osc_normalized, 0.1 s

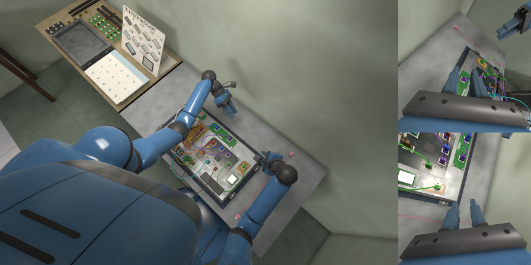R 530 -58 200, 31 47 -83, 76 39 51, 28. L 609 205 193, -2 -79 -61, -89 -26 37, 28. Base. Camera 153 -74 1155, 24 31 -92, 71 -71 -6

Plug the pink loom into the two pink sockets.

[0.087, -0.050, -0.057, -0.108, -0.097, 0.063, 0.41, 0.021, -0.096, -0.034, 0.002, 0.081, -0.002, 0.41, 0.000, 0.000, 0.000]
